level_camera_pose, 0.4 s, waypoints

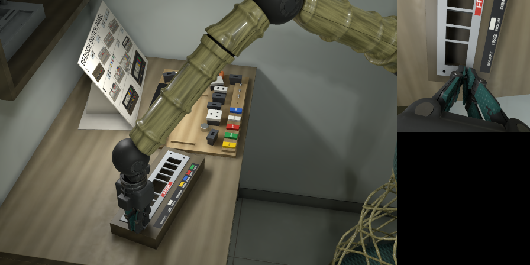R -154 1021 827, 0 100 -1, 84 -1 -55, 8. Base. Camera 1868, 0 65 76, 100 0 0
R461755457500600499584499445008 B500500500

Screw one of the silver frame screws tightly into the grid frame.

R460756458500600499510500400000
